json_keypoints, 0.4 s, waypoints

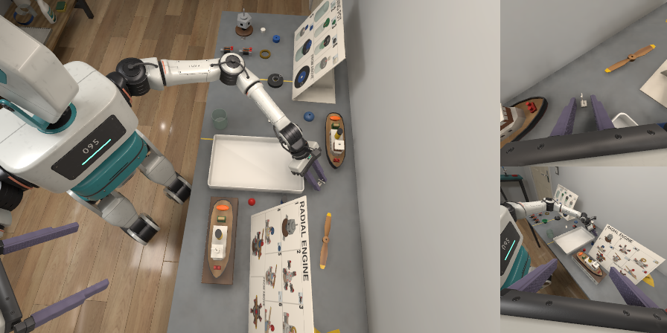R 409 -167 433, 20 73 -65, 97 -24 2, 128. L 693 440 19, 65 2 -76, 2 -100 0, 36. Base. Camera 696 -9 1004, -24 32 -92, 79 61 1
{"right": {"points": [386.0, -254.5, 511.6, 337.6, -149.0, 431.5, 481.2, -184.3, 434.9]}, "left": {"points": [615.5, 437.9, 110.5, 693.7, 412.0, 18.9, 692.4, 467.7, 19.0]}, "base": [0.0, 0.0, 0.000]}

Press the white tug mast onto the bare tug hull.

{"right": {"points": [386.1, -254.5, 511.5, 337.6, -149.0, 431.5, 481.3, -184.4, 434.8]}, "left": {"points": [615.5, 437.7, 110.5, 693.2, 429.8, 18.9, 692.7, 449.8, 18.9]}}
